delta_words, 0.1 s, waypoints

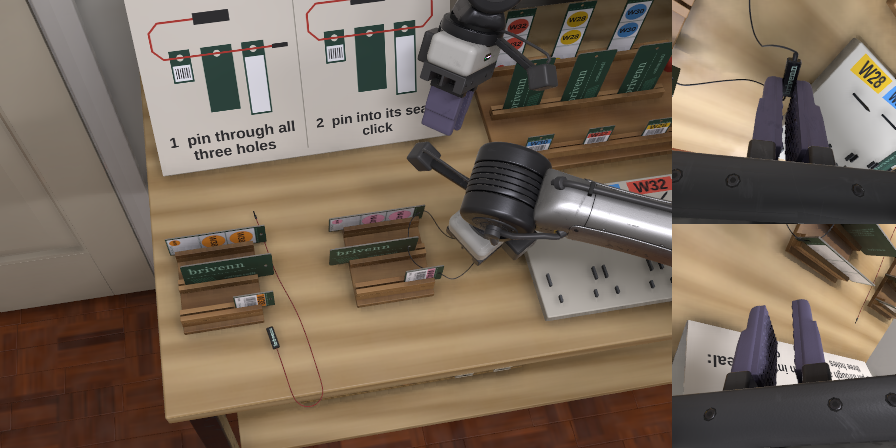R 140 772 545, -21 84 -51, -52 -54 -67, 16. L 192 818 418, 12 96 24, 76 -24 60, 7. Base. Camera 884, 1 89 46, 100 -2 0

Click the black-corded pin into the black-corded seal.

R left 9 down 1 away 14 tipaway 4 cw 1 tipright 10 L down 20 near 8 tipnear 9 cw 14 tipleft 7 close 7 B501500500
